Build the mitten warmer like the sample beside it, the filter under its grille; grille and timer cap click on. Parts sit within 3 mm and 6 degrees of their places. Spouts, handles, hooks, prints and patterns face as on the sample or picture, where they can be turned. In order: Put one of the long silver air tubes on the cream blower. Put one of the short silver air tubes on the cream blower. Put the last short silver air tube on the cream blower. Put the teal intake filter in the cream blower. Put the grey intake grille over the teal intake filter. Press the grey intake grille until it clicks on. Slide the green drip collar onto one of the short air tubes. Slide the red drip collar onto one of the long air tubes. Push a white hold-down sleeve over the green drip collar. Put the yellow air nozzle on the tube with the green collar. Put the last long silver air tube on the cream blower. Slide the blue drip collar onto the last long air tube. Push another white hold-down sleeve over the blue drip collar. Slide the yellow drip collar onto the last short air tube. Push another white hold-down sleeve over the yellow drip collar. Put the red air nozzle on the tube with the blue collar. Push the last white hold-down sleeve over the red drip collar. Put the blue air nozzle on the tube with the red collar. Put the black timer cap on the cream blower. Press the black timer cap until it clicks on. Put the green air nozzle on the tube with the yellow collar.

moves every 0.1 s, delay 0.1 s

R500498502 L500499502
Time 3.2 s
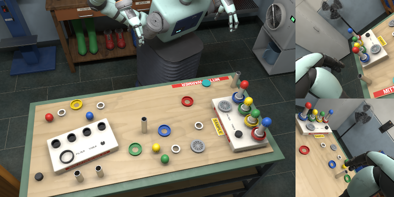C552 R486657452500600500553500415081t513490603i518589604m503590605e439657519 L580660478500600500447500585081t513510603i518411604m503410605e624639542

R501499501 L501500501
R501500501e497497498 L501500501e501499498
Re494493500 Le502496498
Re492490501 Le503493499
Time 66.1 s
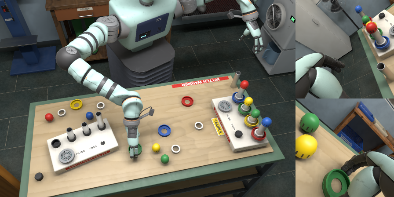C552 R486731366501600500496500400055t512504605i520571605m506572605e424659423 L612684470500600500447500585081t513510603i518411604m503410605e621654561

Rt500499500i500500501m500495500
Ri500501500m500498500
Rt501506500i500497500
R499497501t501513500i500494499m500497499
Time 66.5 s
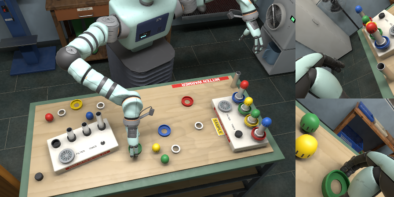C552 R486730366501600500496500400053t512503605i520569606m506568606e424659423 L612684471500600500447500585081t513510603i518411604m503410605e621654561

R499491501t501516499i500493499m500495498
R498482501500501500500m500494498
R494470502499502501500t500515499i499492500m500493499
R488461503499504501500e492486508
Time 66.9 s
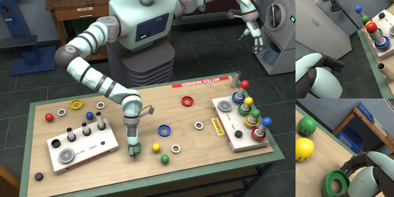C552 R485727366501600500495500400049t513506605i520568605m506568605e423658424 L612684470500600500447500585081t513510603i518411604m503410605e621654561

R480458504500505501500e486484512
R470460505499506501500
R462467506499507501500
R458474507500507501500
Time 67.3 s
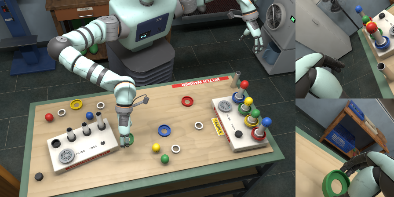C552 R476710368499600498488498401049t512507605i520568606m506568605e415652430 L612684470500600500447500585081t513510603i518411604m503410605e621654561

R455479507499507501500
R452482507499507501500
R451485507499507502500
R451488508499508502500
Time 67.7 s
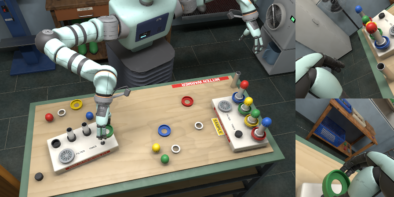C552 R457700370498600497477497403049t512507605i520568606m506568605e401652439 L612684470500600500447500585081t513510603i518411604m503410605e621654561

R450491508500508501500
R451495508500507501500
R454501507499506501500
R459506506499505501500
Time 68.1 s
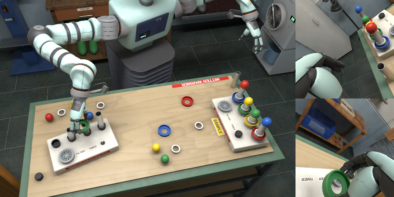C552 R434697373497600496466496406049t512507605i520568606m506568605e390656451 L612684470500600500447500585081t513510603i518411604m503410605e621654561

R473510505e491509512
R487511503500502501500
R496507501
Rt502514499i499492499
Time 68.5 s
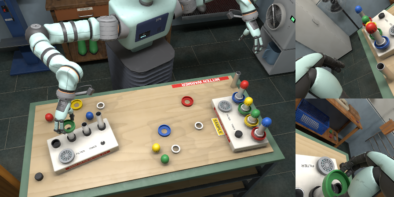C552 R422701375496600496462494408049t512507605i520568606m506568605e385660457 L612684471500600500447500585081t513510603i518411604m503410605e621654561

hold
hold
hold
hold
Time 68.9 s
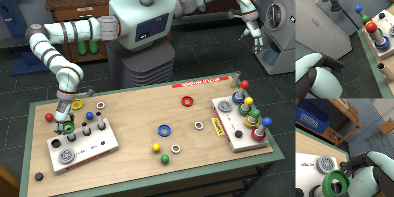C552 R422702375495600496461494408049t513506605i520567606m506568605e385660457 L612684470500600500447500585081t513510603i518411604m503410605e621654561

R500501501499500499500
R500504502
R500505502499500498500
R500505502499500498500
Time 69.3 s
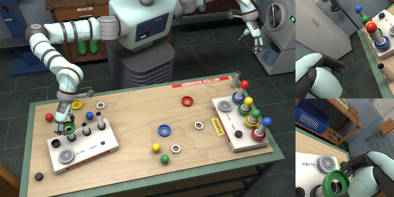C552 R422704375496600495461494408049t513506605i520567606m506568605e385660458 L612684470500600500447500585081t513510603i518411604m503410605e621654561

R499508501499500499500
R499512501
R499518500
R499523500t500511499i499494499m500495499
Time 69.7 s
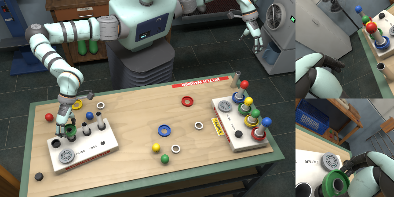C552 R421709375498600494461494408049t513506605i520567606m506568605e385660458 L612684470500600500447500585081t513510603i518411604m503410605e621654561

R498520500t500504500i500498500m500498500
R499512501t500499500i500501500m500501500
R500505502t500499500i500502500m500502500
Rt500499500i500502500m500502500
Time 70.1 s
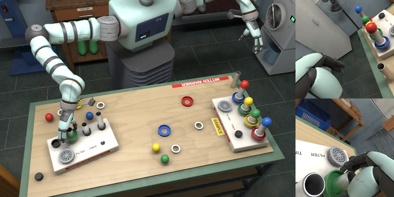C552 R421717374498600494461494408052t513504604i520568606m506569605e385660457 L612684470500600500447500585081t513510603i518411604m503410605e621654561

R500498501t500498500i500502500m500502500
Rt500495500i500507500m500507500
Rt500495500i500508500m500508500
Rt500497500
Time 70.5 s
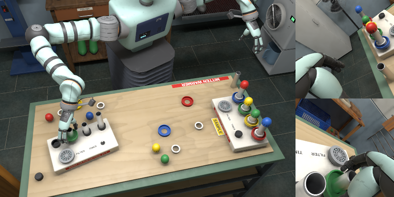C552 R421717374498600494461494408060t513501605i520573606m506574606e385660457 L612684470500600500447500585081t513510603i518411604m503410605e621654561

R500495501t499500500
R500488501
R501478502
R505466503500499500500t500501500
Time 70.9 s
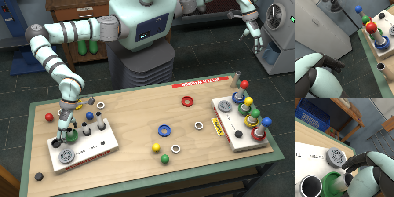C552 R421714374498600494461494408065t513500605i520578606m506578605e385660457 L612684470500600500447500585081t513510603i518411604m503410605e621654561

R512459506500497500500
R524461512500494500500e502500496
R535469517501492500500e505499491
R542479519501491501500
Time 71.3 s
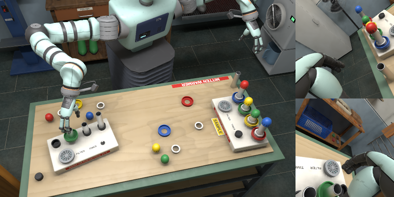C552 R429698378499600494467494406065t513501605i520578606m506578605e385660458 L612684470500600500447500585081t513510603i518411604m503410605e621654561

R545489520501490501500
R547496521501489500500
R547501522501489499500
R547505522501489499500
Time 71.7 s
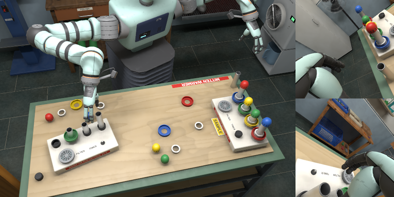C552 R450694387498600495483494402065t513501605i520578606m506578605e389657452 L612684470500600500447500585081t513510603i518411604m503410605e621654561

R547507522501488500500
R546508521501488500500
R546510521501488499500
R545511521501488499500e526489479
